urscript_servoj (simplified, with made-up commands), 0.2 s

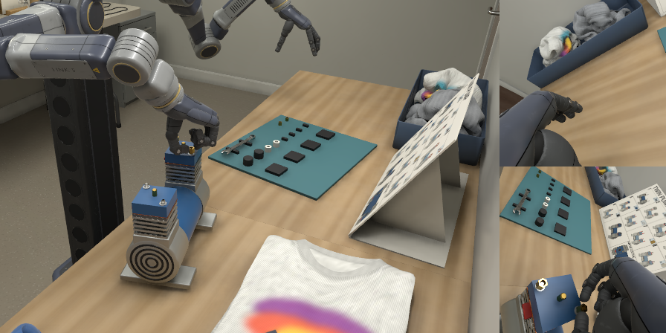R joints 82 87 -84 93 116 -72 -52, 435 -329 977, 0 1 -100, 50 86 0, 5, tips 17 33 106, 21 61 108, 7 45 69, -10 41 63, -22 40 57. L joints 92 48 -51 116 50 -99 5, 374 447 975, 0 0 -100, -97 -26 0, 96, tips 15 12 123, 21 -106 124, 4 -106 125, -13 -107 122, -28 -104 102. Torso joints 550. Base. Camera 858 -1070 1425, -33 81 -49, 91 40 5
right: servoj([1.4365, 1.5145, -1.4703, 1.6257, 2.0239, -1.2581, -0.9111])
right: rq_move(242)
right: set_thumb([0.017, 0.033, 0.106])
right: set_index([0.021, 0.061, 0.108])
right: set_middle([0.007, 0.045, 0.069])
right: set_ring([-0.010, 0.041, 0.063])
right: set_little([-0.022, 0.040, 0.057])
left: servoj([1.6125, 0.8336, -0.8874, 2.0209, 0.8791, -1.7195, 0.0956])
left: rq_move(0)
left: set_thumb([0.015, 0.012, 0.123])
left: set_index([0.021, -0.106, 0.124])
left: set_middle([0.004, -0.106, 0.125])
left: set_ring([-0.013, -0.107, 0.122])
left: set_little([-0.028, -0.104, 0.102])
set_torso([0.550])
set_base([0.000, 0.000, 0.0000])

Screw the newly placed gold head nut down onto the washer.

right: rq_move(251)
right: set_thumb([0.009, 0.035, 0.105])
right: set_index([0.027, 0.057, 0.108])
